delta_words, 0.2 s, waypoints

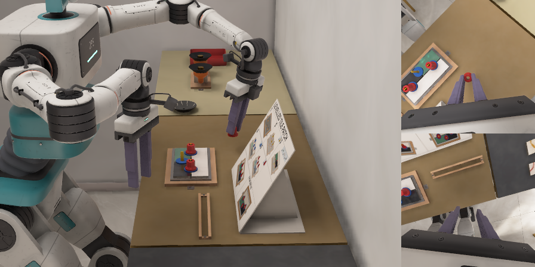R -153 711 1433, 0 100 0, -41 0 -91, 51. L 90 750 1830, -20 97 17, 61 -1 79, 21. Base. Camera 822, 0 39 92, 100 1 0

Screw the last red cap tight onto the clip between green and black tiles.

R right 0 cw 1 L left 25 up 3 near 20 ccw 17 close 10 B499500500
